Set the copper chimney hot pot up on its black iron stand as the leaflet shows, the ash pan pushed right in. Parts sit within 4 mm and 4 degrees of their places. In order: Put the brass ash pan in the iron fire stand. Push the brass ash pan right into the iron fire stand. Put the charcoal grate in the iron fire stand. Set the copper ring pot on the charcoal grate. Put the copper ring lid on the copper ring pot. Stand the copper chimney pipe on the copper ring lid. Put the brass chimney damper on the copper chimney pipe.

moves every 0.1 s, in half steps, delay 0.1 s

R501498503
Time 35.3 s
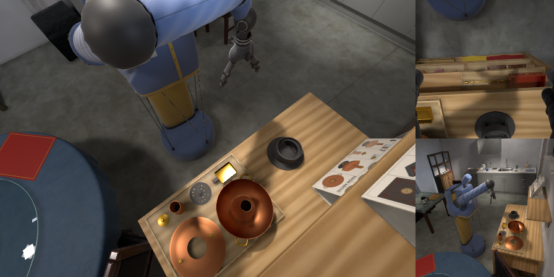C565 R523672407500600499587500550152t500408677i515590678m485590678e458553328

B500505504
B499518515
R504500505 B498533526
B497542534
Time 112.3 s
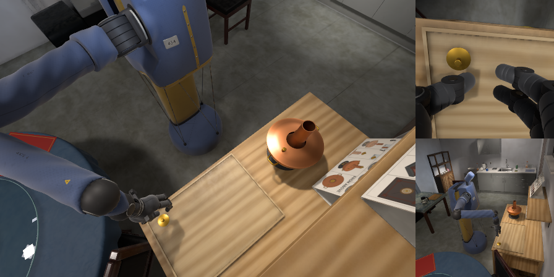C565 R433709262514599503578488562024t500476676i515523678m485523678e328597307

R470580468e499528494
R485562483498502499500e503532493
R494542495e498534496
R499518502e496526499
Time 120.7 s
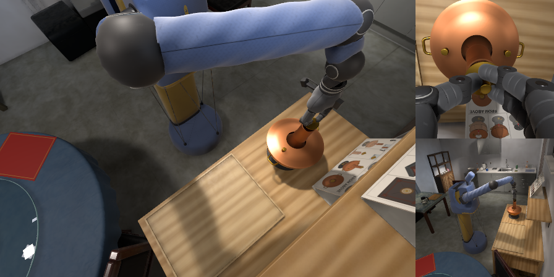C565 R583656337514599501579488560000t500485676i515501674m485514678e464557319

R500514503
R500512503
R500510503
hold
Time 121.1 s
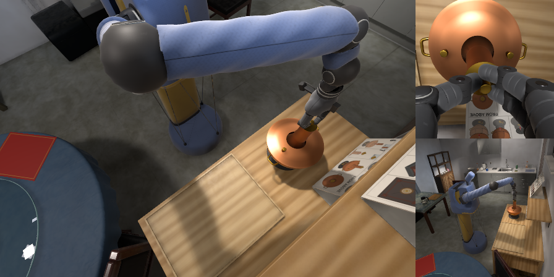C565 R583659337514599501579488560000t500485676i515501674m485514678e465558318

R499500504
hold
hold
R500498503t500508497m500489496
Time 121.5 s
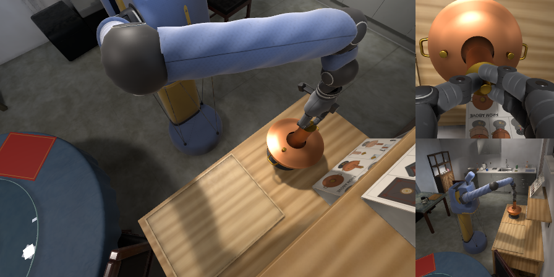C565 R583660337514599501579488560000t500485676i515501674m485514678e465559318

R500494503t500503499m500496499
R500492503t500499500i500501500m500501500
R500490503t500498500i500503500m500502500
R499480504t500497499i500504500m500503499
R495468503t500501499i500501500m500499499
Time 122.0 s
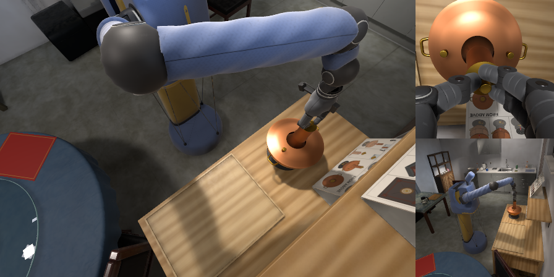C565 R583659337514599501579488560003t500484677i515502674m485516679e464558318

R482458500t500496500i500505501m500503500e482478503
R464452497t500488500i500519502m500511500e466472498
R438462494t500479501i500522503m500520500e445480481
R418478490t500478500i500526503m500521500e429490470
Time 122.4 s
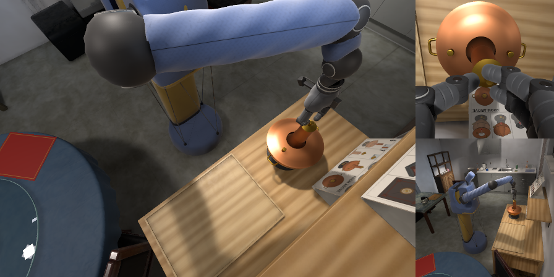C565 R579651336514599501579488560012t500480676i515508675m485520678e459553319

R408490487t500485500i500523502e418480477
R406494488e413470486
R417494492e422478485
R430496494i500504500e437494482
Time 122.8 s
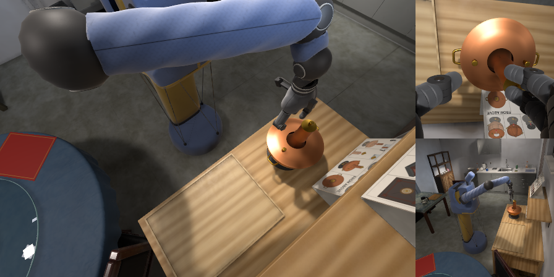C565 R557648333515599501579488560058t500458677i515538678m485540678e436546313

R450496495
R470498496
R487498500
hold
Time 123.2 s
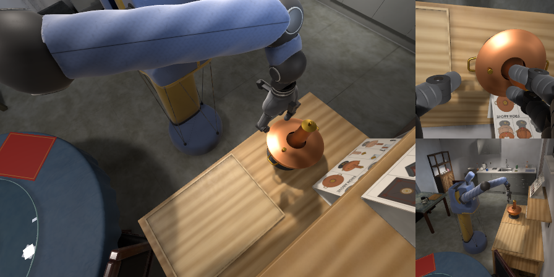C565 R547648331514599501579488560060t500458676i515540678m485540678e429546311

hold
hold
hold
hold
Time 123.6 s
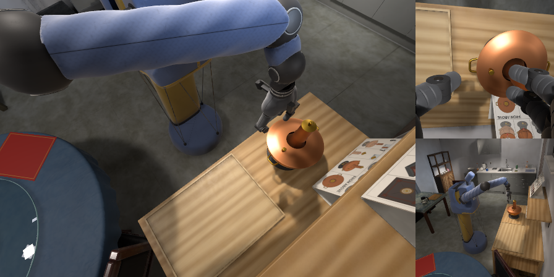C565 R547648331514599502579488560060t500458676i515540678m485540678e429546311

hold
hold
hold
hold
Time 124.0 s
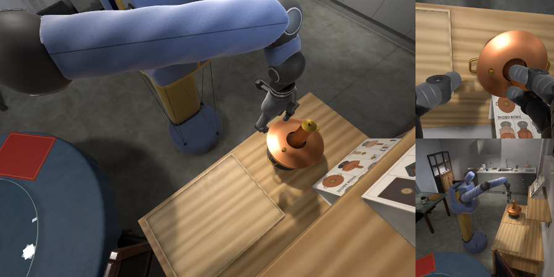C565 R547648331514599502579488560060t500458676i515540678m485540678e429546311

hold
hold
hold
hold
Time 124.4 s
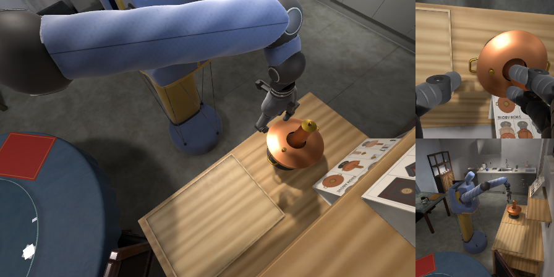C565 R547648331514599502579488560060t500458676i515540678m485540678e429546311

done
